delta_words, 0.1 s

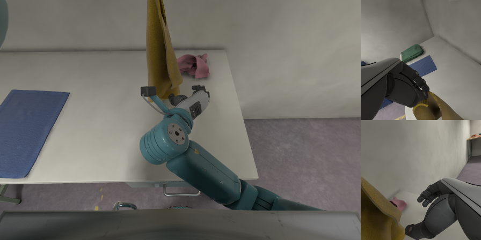R 11 366 328, -29 53 80, 94 0 34, 55, tips 15 12 125, 21 82 125, 4 82 126. L -66 131 450, -3 96 28, 100 0 9, 0, tips 14 -43 123, 22 -52 124, 3 -56 126. Base. Head 0 57. Camera 1424, 0 84 54, 100 0 0

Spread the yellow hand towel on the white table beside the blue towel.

R open 1t500500500i500499500m500499500 L right 0 tipaway 0t506474486i497517491m502511494 B500500500
